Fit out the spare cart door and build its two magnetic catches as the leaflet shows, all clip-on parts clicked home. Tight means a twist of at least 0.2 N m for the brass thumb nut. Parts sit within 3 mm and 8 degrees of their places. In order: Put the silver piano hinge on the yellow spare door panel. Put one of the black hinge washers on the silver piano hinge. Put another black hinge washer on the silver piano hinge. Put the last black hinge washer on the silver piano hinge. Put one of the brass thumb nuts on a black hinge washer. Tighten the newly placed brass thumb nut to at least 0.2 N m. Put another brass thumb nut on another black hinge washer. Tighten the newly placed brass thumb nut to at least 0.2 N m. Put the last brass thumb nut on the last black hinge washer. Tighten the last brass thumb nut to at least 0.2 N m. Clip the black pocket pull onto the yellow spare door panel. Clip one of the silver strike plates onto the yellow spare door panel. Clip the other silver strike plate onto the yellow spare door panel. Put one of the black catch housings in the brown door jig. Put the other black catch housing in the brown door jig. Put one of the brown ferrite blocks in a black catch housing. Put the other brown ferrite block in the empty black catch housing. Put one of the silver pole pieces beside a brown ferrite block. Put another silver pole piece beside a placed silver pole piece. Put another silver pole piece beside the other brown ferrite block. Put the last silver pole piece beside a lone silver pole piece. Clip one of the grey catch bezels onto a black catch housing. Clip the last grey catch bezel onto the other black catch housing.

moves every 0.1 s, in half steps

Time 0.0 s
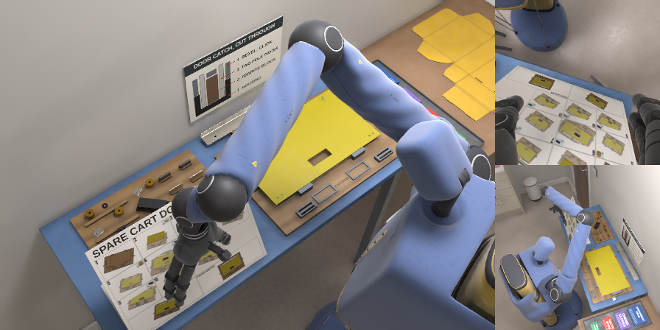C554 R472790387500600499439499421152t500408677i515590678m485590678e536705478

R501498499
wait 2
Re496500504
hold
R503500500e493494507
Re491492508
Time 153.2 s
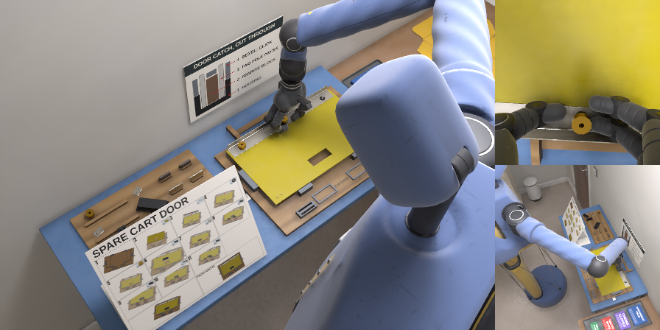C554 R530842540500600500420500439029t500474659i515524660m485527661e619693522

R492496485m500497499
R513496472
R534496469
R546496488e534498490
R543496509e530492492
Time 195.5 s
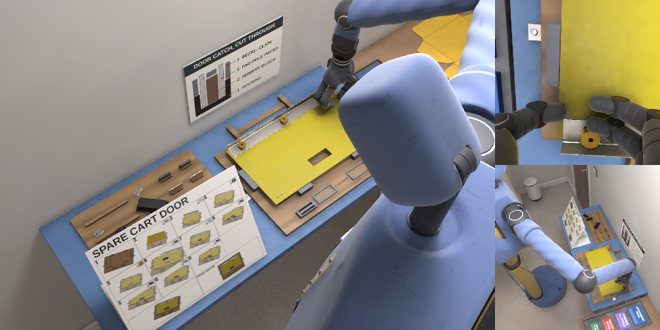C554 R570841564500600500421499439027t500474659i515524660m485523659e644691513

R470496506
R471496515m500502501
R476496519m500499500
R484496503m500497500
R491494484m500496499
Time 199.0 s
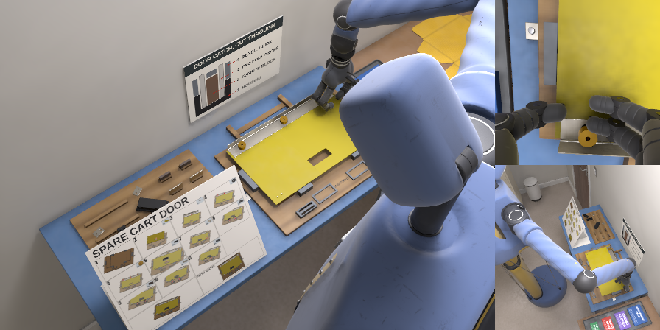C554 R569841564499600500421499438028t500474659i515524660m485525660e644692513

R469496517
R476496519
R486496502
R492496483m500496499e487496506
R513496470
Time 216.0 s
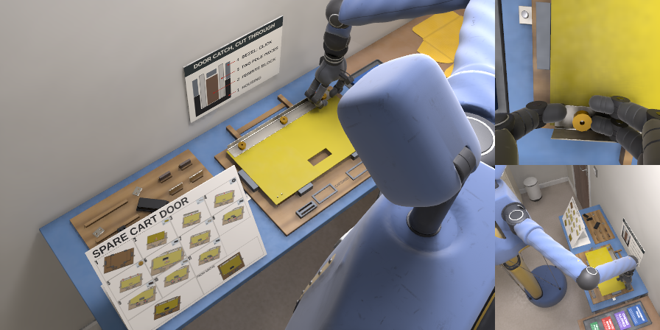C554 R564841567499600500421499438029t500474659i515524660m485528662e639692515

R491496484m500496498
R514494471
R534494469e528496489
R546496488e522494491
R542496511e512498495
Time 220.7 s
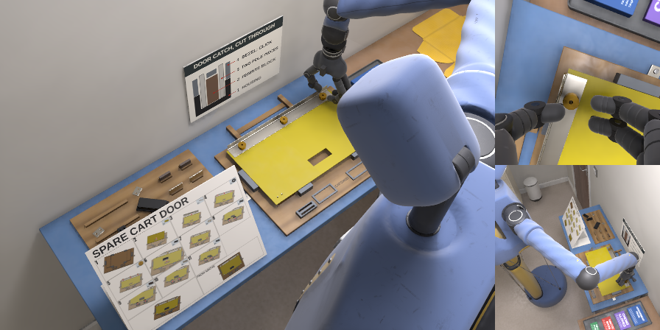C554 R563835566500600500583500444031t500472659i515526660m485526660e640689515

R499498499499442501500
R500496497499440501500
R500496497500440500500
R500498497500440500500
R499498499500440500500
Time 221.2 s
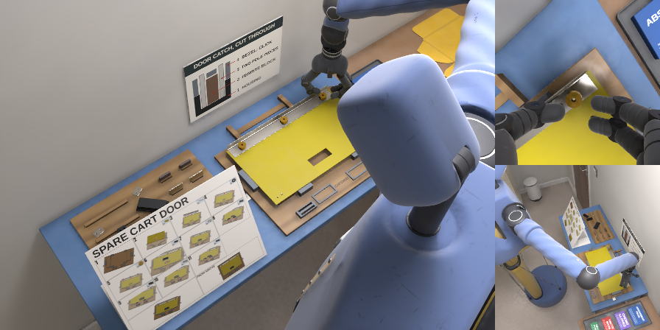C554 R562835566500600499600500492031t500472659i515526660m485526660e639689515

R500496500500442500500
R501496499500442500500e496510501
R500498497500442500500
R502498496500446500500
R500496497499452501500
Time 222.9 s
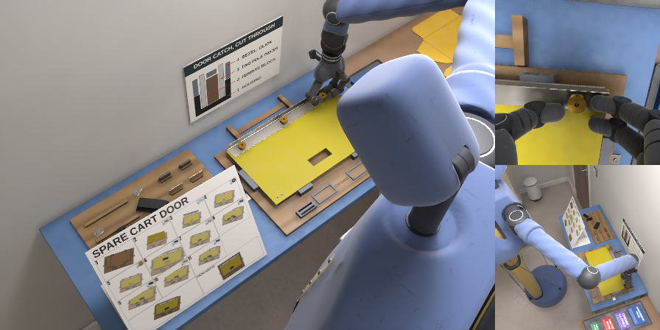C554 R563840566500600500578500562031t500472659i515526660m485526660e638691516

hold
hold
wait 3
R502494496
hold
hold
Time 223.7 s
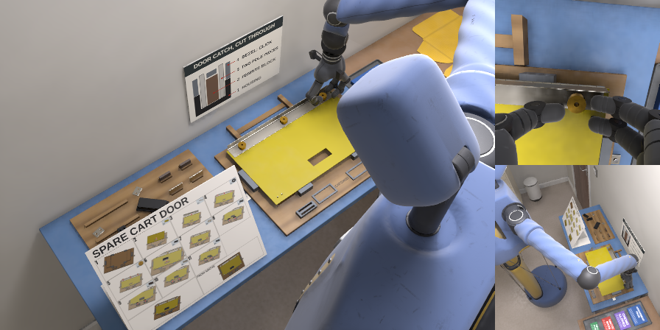C554 R563840566500600500578500562031t500472659i515526660m485526660e638691516

hold
Rt500506500i500495500m500495500
hold
Ri500495500m500495500
Rt500503500i500495500m500495500
Rt500502500i500495500m500495500
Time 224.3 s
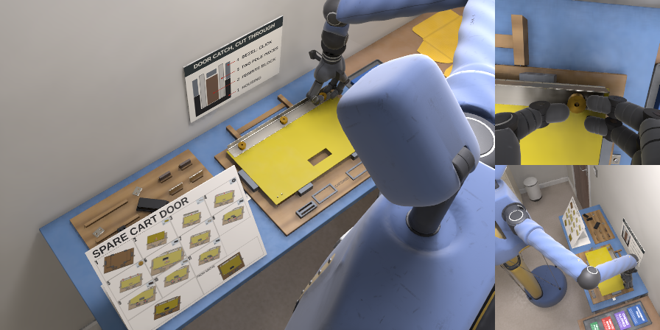C554 R563840566500600500578500562020t500478659i515521660m485520660e638691516

Rt500498500i500495500m500495500
Ri500495500m500495500
Ri500500499m500495500
Rm500495500
Ri500501500m500495500
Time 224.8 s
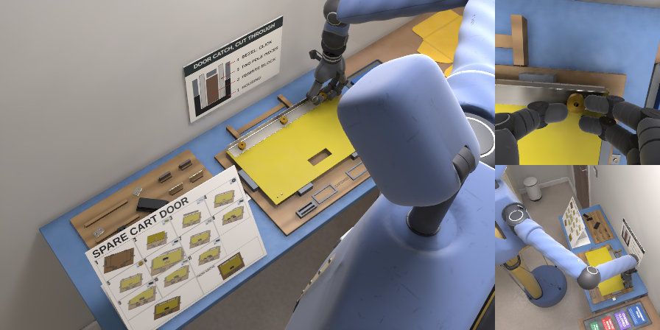C554 R563840566500600500578500562017t500476659i515518660m485513660e638691516

Rm500495500
Rt500503499m500500499
Rt500509496i500494497m500496497
Rt500516492i500489494m500491494
Rt500516491i500487493m500489493
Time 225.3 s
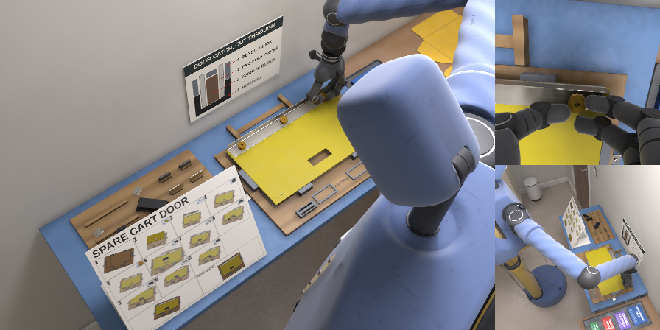C554 R563840566500600500578500562009t500480658i515519660m485504656e638691516

Rt500516491i500486493m500492495
R501496499500508500500i500484492
R501498499500520500500t500519489i500481491m500495499
R501498499501528499500i500480490
R501498499501532499500e490502504
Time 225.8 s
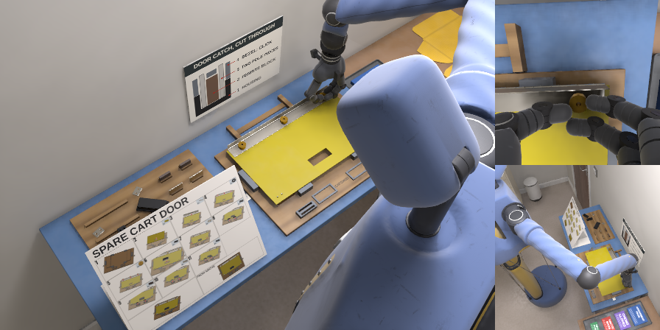C554 R562839566500600500587500550004t500482659i515520661m485497653e638691516

R500498497500534500500i500479489
R501498499500534500500
R501498499500528500500
hold
R504498499500506500500
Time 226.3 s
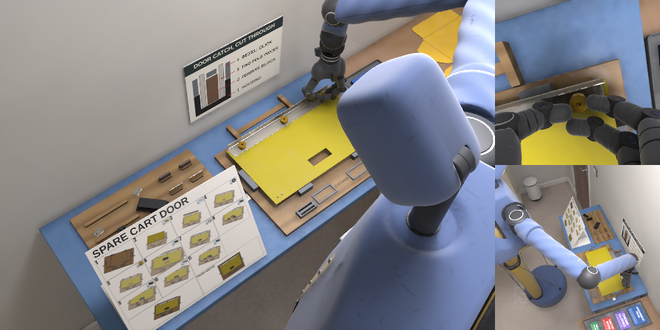C554 R562839566500600500595500532004t500482659i515520661m485496653e638691516

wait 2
Rt500510494i500489495
Rt500499500i500499500m500499500
Rt500498500i500501500m500502500
Rt500497500i500503500m500503500
Rt500497500i500505500m500505500
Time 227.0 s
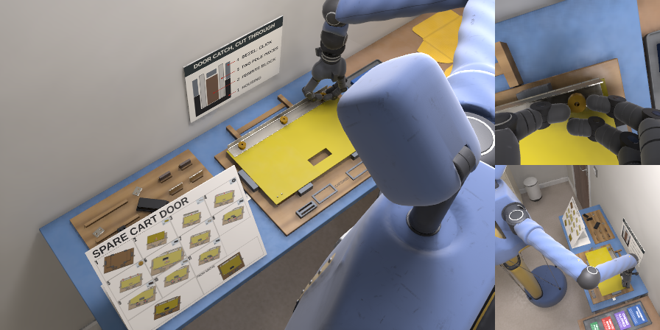C554 R562840566500600500595500531008t500479659i515521661m485498653e638691516

Rt500493501i500508500m500514503
Rt500489500i500509499m500520504
Rt500491500i500504499m500521505
Rt500498499i500499499m500516504
Rt500503500m500510503
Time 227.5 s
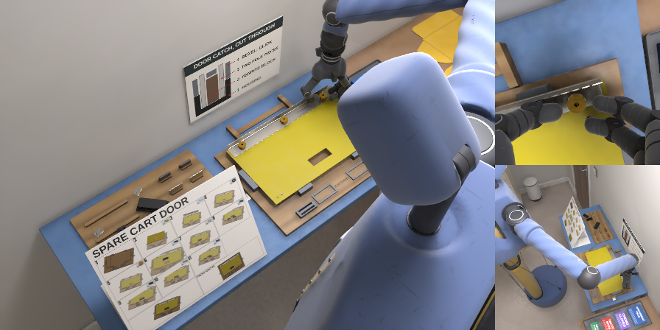C554 R562840566500600500595500530033t500470659i515528660m485522659e638691516

Rt500503500
Rt500502500
R500490497
R500478497
R492468491500498500500
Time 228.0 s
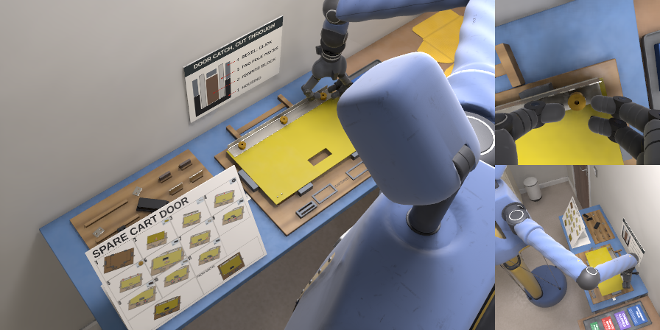C554 R562837566500600500595500530031t500472659i515526660m485525660e639691515

R476466479500492500500
R452474462500486500500
R431486444501478499500e457492518
R414494432500472500500
R410496430500472500500
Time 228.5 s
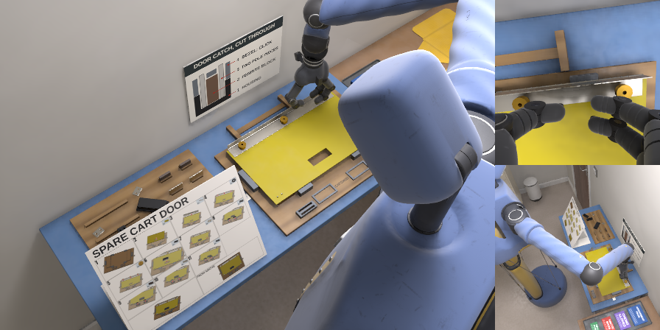C554 R547833555500600500589500546031t500472659i515526660m485525660e633689518

R419498433499474499500
R427496442500476500500
R446500455499482501500
R468508470499490501500e466502510
R484510485499494501500
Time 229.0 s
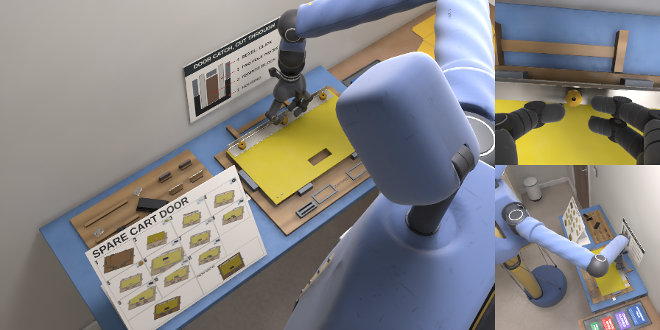C554 R530834541501600500579499562031t500472659i515526660m485525660e620690522

R493502493
R502498496500500500500
hold
R500496497
R500502497
R502512496
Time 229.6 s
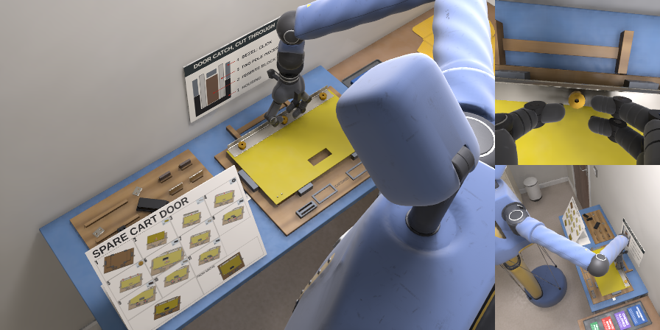C554 R529836540500600500578500563031t500472659i515526660m485525660e619690522

R502518496
R502518496
R500512494
R500504494
hold
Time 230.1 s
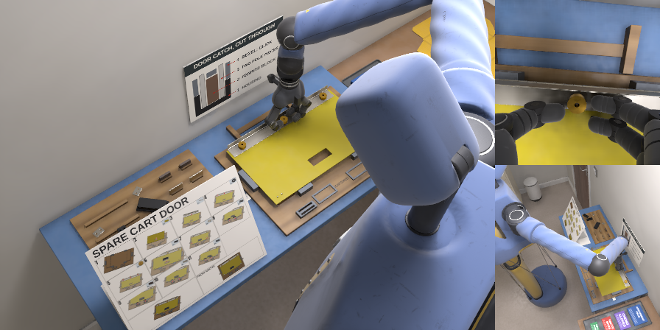C554 R529840540500600500578500563031t500472659i515526660m485525660e617692522

hold
Rt500504500i500496500m500496500
Rt500505500i500495500m500495500
Ri500495500
Rt500503500i500495500m500495500
Rt500503500i500495500m500495500
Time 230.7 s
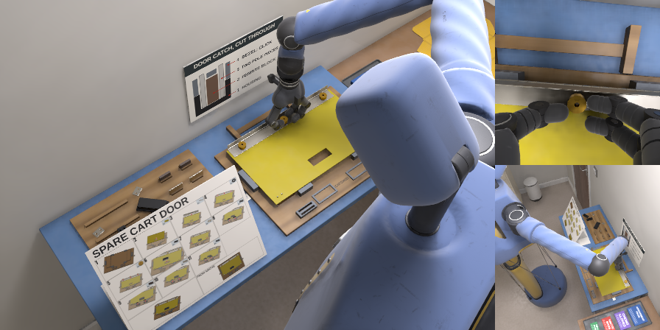C554 R529840540500600500578500563021t500477659i515521660m485520660e617692522

Rt500503500i500495500m500495500
Rt500498500i500499500m500495500
Rm500495500
Ri500500499m500495500
Rm500495500
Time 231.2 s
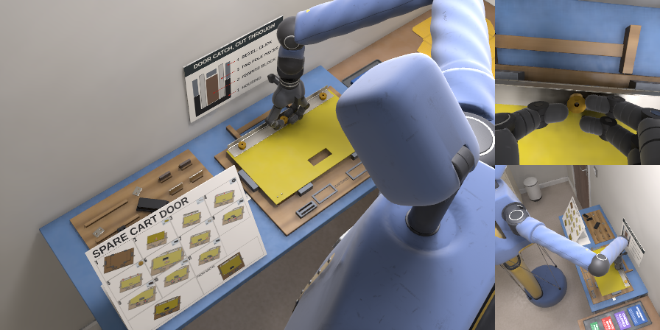C554 R529840540500600500578500562018t500476659i515519661m485514660e617692522

Rm500495500
Rm500495500
Rt500509497i500494498m500496498
Rt500516492i500489494m500492494
Rt500520489i500484492m500489492
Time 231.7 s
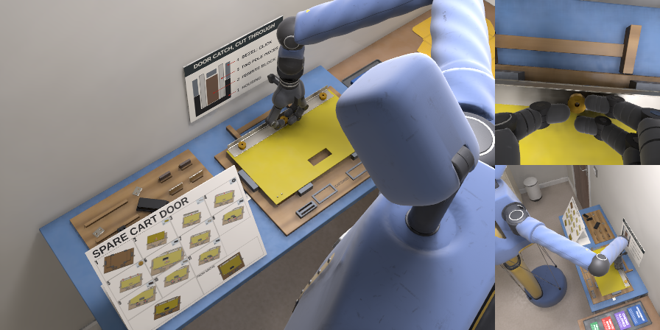C554 R529840540500600500578500563010t500479658i515518660m485506658e617692522

hold
R503496500500504500500t500519489i500481491m500493497
R503498500500514500500t500519489i500480490
R501498499500526500500i500479490m500497500
R501498499500532500500
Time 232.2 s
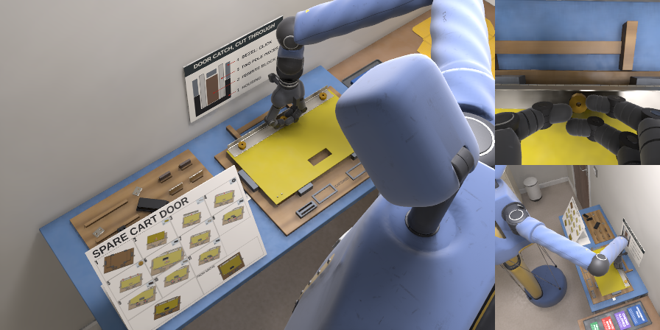C554 R529840540500600500582500557004t500482659i515520661m485497653e617692522

R501498499501532499500
R501500499501532499500
R501500499500532500500
R503500500500520500500
hold
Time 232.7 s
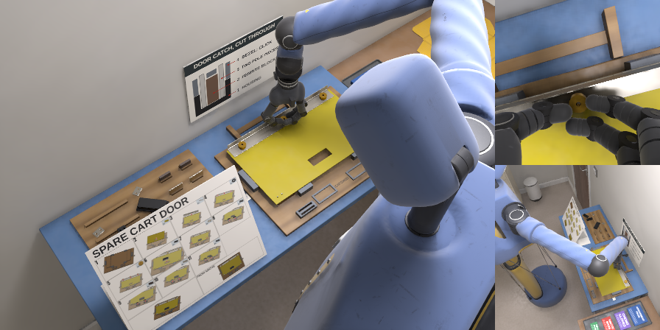C554 R528840539500600500595500531004t500482659i515520661m485496654e618693522

hold
Rt500514491i500484492
Rt500505498i500494498m500499500
Rt500499500i500501500m500501500
Rt500498500i500502500m500502500
Rt500497500i500504500m500504500
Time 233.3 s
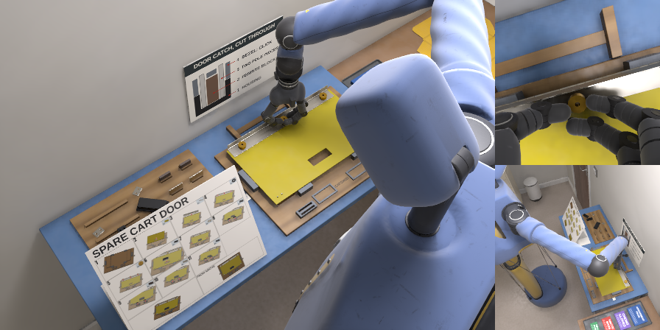C554 R529840539500600500595500531007t500479659i515521661m485497654e618694522

Rt500496500i500505500m500505500
R501498499t500489501i500511499m500523504
Rt500488501i500507499m500524505
Rt500492500i500502499m500521505
Rt500501499i500497500m500511503
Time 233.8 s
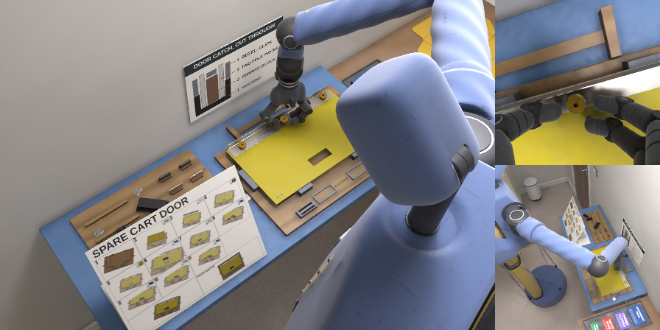C554 R529840540500600500595500531034t500468660i515529660m485520658e618694522

Rt500504499i500497500
Rt500505499m500503501
R500496497
Rt500502499
hold
R500496497t500499500
hold
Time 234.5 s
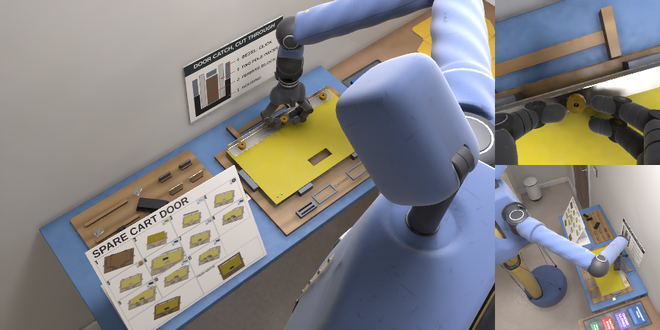C554 R529840540500600500595500531031t500473658i515526660m485526660e618694522

R500496497501494501500
R500496497501486501500
R503496497500478500500e491494502
R503498497500470500500
R501498499500468500500
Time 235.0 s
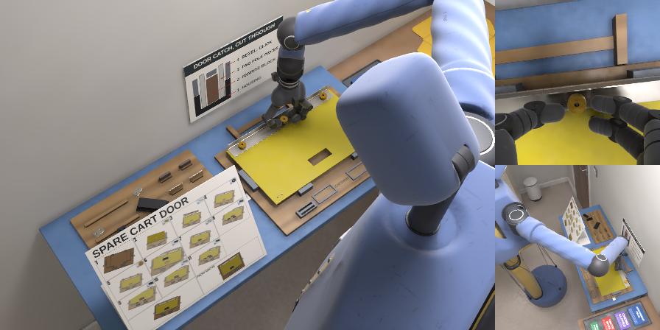C554 R529840540500600500587500549031t500472658i515526660m485526660e618692522

R501496499500470500500
R501496499500476500500
R502498496500484500500
R502498496500492500500
R500496497
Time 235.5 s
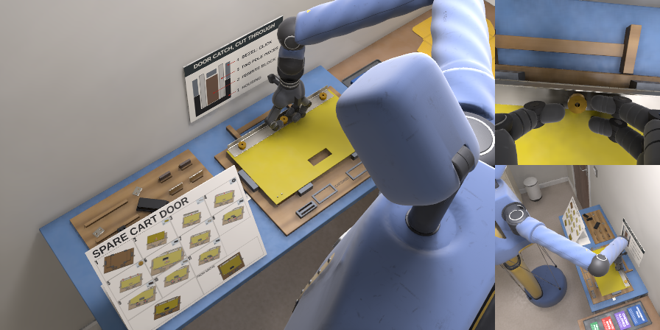C554 R529840540500600500578500562031t500472658i515526660m485526660e618692522

hold
hold
Rt500504500i500495499m500496500
Rt500505500m500495500
Ri500495499
Rt500503500i500495500m500495500
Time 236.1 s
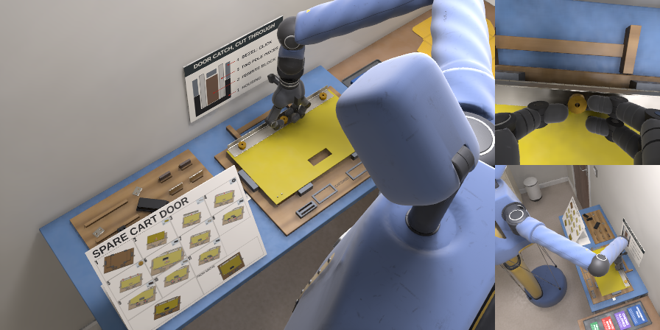C554 R529840540500600500578500562022t500477658i515522660m485521660e618692522

Rt500502500i500496500m500495500
Rt500503500i500496500m500495500
Rt500503500i500501500m500495500
Rt500498500m500495500
Rt500498500m500495500
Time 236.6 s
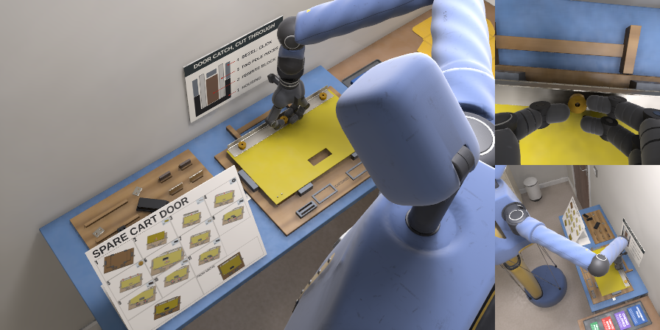C554 R529840540500600500578500562017t500479659i515521660m485515660e618692522

Rm500495500
Rm500495500
Rm500495500
Rt500505498i500497499m500498499
Rt500513495i500491497m500494496
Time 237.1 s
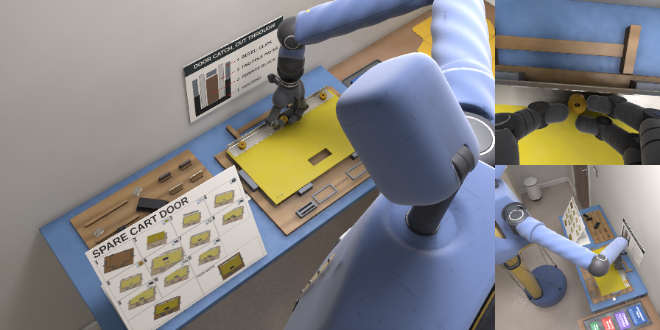C554 R529840540500600500578500562015t500477658i515521660m485508660e618692522

Rt500519490i500486493m500489492
Rt500519489i500485492m500488492
R501498499500502500500t500519488i500482491m500491495
R501498499500514500500t500519489i500481491m500495499
R501498499501526499500i500480491
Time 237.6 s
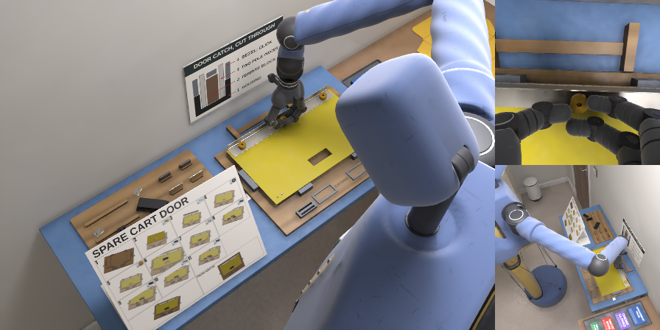C554 R529840540500600500582500557005t500482659i515521660m485496653e618692522

R501498499501532499500t500519488
R501498499500532500500i500479490
R503500500500532500500
R503500500501532499500
R503500500501520499500
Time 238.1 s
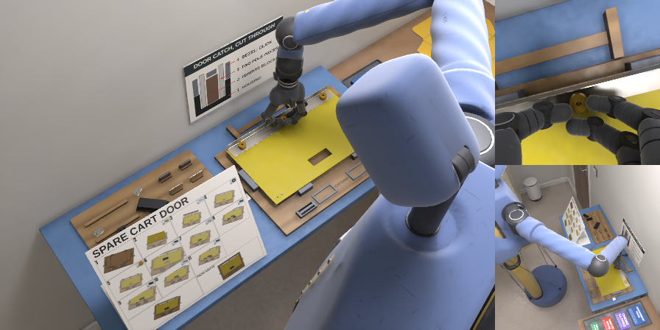C554 R528840539500600500595500532004t500482659i515520660m485496653e618693522

R503500500500508500500
hold
hold
Rt500510494i500490496m500499499
Rt500501500i500499500m500499500
Rt500498500i500501500m500502500
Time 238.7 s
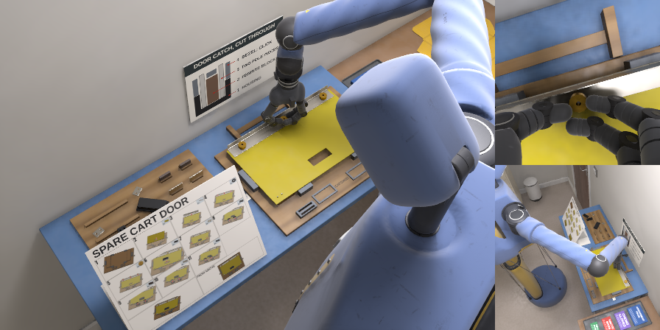C554 R528839539500600500595500531004t500481660i515520660m485496654e618694522

Rt500497500i500503500m500503500
Rt500496499i500505500m500505500
Rt500493500i500508500m500514503
Rt500489500i500510500m500520504
Ri500505500m500521505
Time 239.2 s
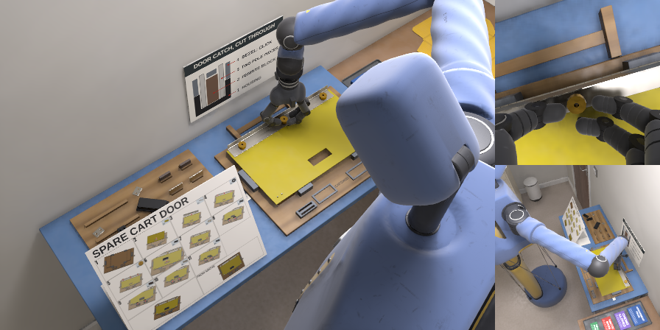C554 R529840540500600500595500530022t500473659i515527660m485509656e618694522

Rt500498500i500501500m500516504
Ri500496500m500510503
Rt500503500
hold
Rt500502500
Rm500501500
hold
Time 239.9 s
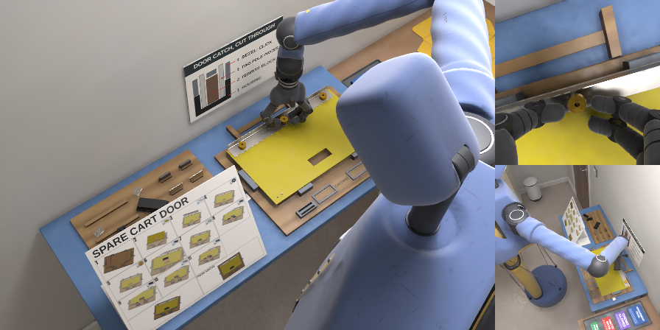C554 R529840540500600500595500530030t500473659i515526660m485526660e618694522

hold
R500496497500496500500
R501496499500490500500
R501496499500482500500
R501498499500474500500t500499500e491496502
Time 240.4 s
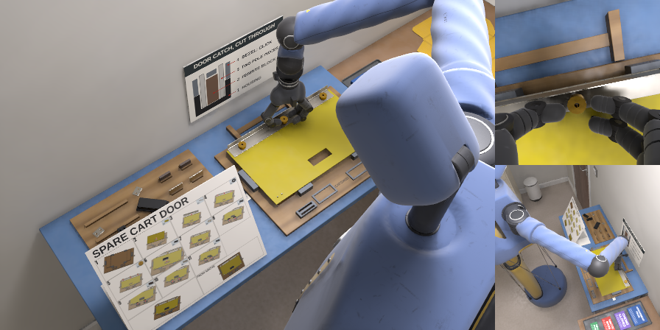C554 R529840540500600500593500538030t500473659i515526660m485526660e618693522

R501498499500468500500
R503498497500468500500
R501496499500472500500
R501498499500480500500
R501498499500488500500
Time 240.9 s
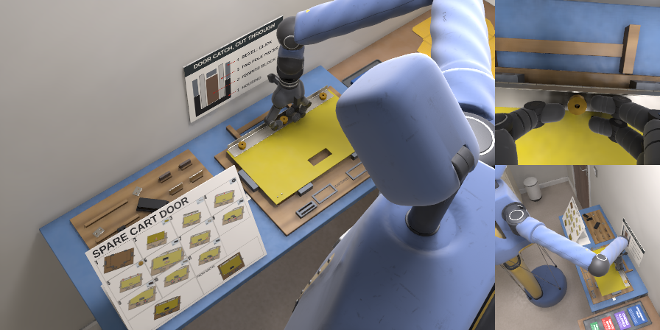C554 R529840540500600500579500561031t500472659i515526660m485526660e617692522

hold
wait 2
Rt500505500i500495500m500495500
hold
Rt500505500i500495500m500495500
Rt500503500i500495500m500495500
